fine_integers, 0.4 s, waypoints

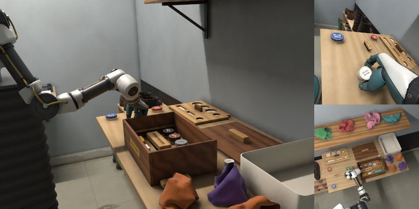R 491 -242 37, -12 17 -98, 84 55 0, 56, tips 15 11 124, 24 82 126, 7 82 125, -10 40 66, -21 39 59. Base. Camera -71 -1401 476, 49 83 -27, 85 -52 -6
49086,-24216,3664,-14064,-25984,-1422,5572,1481,1142,12443,2380,8180,12573,668,8249,12522,-1022,4045,6600,-2129,3933,5925,0,0,0

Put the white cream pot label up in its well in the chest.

49089,-24211,3679,-14186,-25931,-1420,2471,1481,2153,12459,2380,6980,12573,622,7205,12511,-1035,4100,6449,-2098,3941,5915,-16,15,-1
